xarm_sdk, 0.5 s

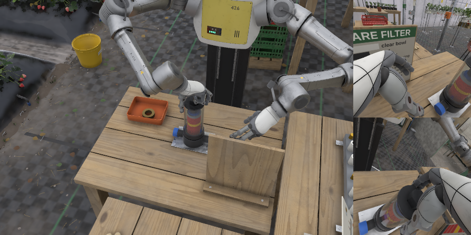R 551 -28 224, 0 1 -100, -66 76 0, 88, tips 10 -2 133, 26 102 135, 7 103 136, -11 46 66. L 604 170 202, -16 -62 -77, -97 25 0, 85, tips 10 0 134, 25 -101 136, 7 -101 135, -11 -44 71. Base. Camera 1483 216 1186, -65 -22 -73, -30 95 -2
right.set_servo_cartesian([550.7, -28.3, 224.4, 179.8, 0.4, -139.1])
right.set_gripper_position(719)
right.move_thumb(10.1, -1.7, 133.5)
right.move_index(25.7, 101.9, 135.4)
right.move_middle(6.9, 102.7, 135.6)
right.move_ring(-10.6, 45.5, 66.2)
left.set_servo_cartesian([603.6, 169.6, 201.8, -180.0, -40.0, -104.7])
left.set_gripper_position(695)
left.move_thumb(10.4, -0.4, 134.0)
left.move_index(25.4, -101.4, 135.8)
left.move_middle(6.7, -101.3, 135.3)
left.move_ring(-11.0, -43.7, 71.1)
base.move(0.0, 0.0, 0.0)

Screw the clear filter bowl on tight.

right.set_servo_cartesian([550.0, -25.9, 225.2, 179.8, 0.2, -75.7])
right.set_gripper_position(708)
right.move_thumb(10.3, -0.8, 133.5)
right.move_index(25.7, 101.9, 135.3)
right.move_middle(7.1, 102.2, 135.6)
right.move_ring(-10.6, 43.5, 70.8)
left.set_servo_cartesian([603.3, 170.1, 202.0, -179.9, -40.1, -104.8])
left.set_gripper_position(696)
left.move_thumb(10.4, -0.3, 133.9)
left.move_index(25.3, -101.6, 135.6)
left.move_middle(6.6, -101.7, 135.1)
left.move_ring(-11.0, -43.7, 71.2)
